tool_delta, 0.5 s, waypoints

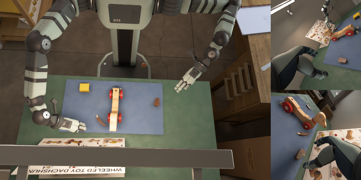R -232 968 138, 1 100 -1, 98 -1 -22, 69, tips 13 -1 105, 20 80 105, 5 80 105, -8 34 55. L 278 879 327, -23 94 -25, 61 34 72, 62, tips 13 -2 105, 20 -77 105, 5 -76 105, -8 -34 55. Base. Camera 1065, 6 95 32, 100 -6 0

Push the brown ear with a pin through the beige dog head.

R504504515501500505497t500502500i500499500m500500500r500500500 L499503499500500500501t500500500i500500500m500500500r500500499
